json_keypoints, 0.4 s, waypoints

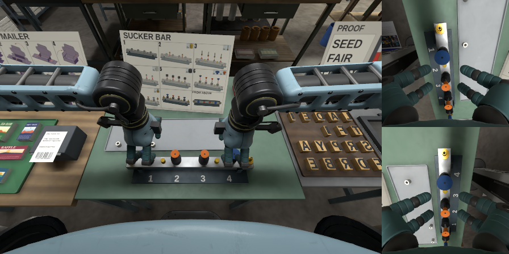R 310 -106 154, -1 0 -100, -100 0 1, 43, tips 19 -30 115, 19 29 115, -19 29 115, -19 -29 115. L 316 116 155, 0 -1 -100, 99 -11 0, 46, tips 19 31 115, 19 -31 115, -19 -31 115, -19 30 115. Base. Head 0 57. Camera 123 0 561, 54 0 -84, 0 -100 0
{"right": {"points": [310.2, -106.4, 274.0, 341.2, -106.3, 153.8, 277.8, -106.0, 154.2], "thumb": [18.6, -30.2, 114.6], "index": [18.6, 29.4, 115.0], "middle": [-18.6, 29.4, 115.0], "ring": [-18.6, -29.4, 115.0]}, "left": {"points": [315.9, 116.9, 274.9, 348.9, 112.6, 155.0, 283.6, 119.7, 154.8], "thumb": [18.6, 31.2, 115.0], "index": [18.6, -30.8, 115.3], "middle": [-18.6, -30.8, 115.3], "ring": [-18.6, 29.9, 115.3]}, "base": [0.0, 0.0, 0.000], "head": [-0.002, 1.000]}

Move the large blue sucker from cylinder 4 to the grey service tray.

{"right": {"points": [310.0, -107.3, 257.8, 342.2, -107.0, 137.7, 276.9, -106.8, 137.9], "thumb": [18.6, -31.0, 114.8], "index": [18.6, 31.1, 115.3], "middle": [-18.6, 31.1, 115.2], "ring": [-18.6, -31.1, 115.2]}, "left": {"points": [309.6, 127.3, 258.1, 343.4, 127.3, 138.2, 276.6, 127.0, 138.0], "thumb": [18.6, 31.6, 115.1], "index": [18.6, -31.6, 115.3], "middle": [-18.6, -31.6, 115.3], "ring": [-18.6, 30.7, 115.3]}, "base": [0.0, -0.2, 0.000], "head": [-0.004, 1.000]}
